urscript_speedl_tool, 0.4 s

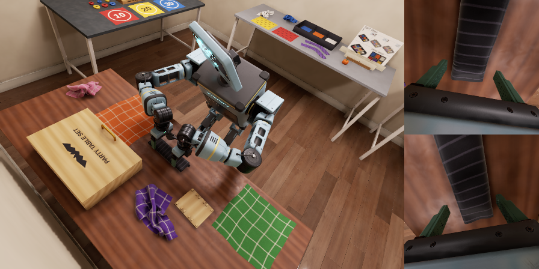R -43 957 706, 0 100 0, -65 0 -76, 92. L 69 956 609, -1 100 1, 65 0 76, 92. Base. Camera 1005, 15 76 63, 98 -19 0

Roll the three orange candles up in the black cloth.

speedl(in_tool([0.000, 0.001, 0.005, 0.00, 0.00, 0.00]), a=5) # right
rq_move(42) # right
speedl(in_tool([0.000, -0.002, 0.005, 0.00, 0.00, 0.02]), a=5) # left
rq_move(41) # left
set_base([0.000, 0.000, 0.000])
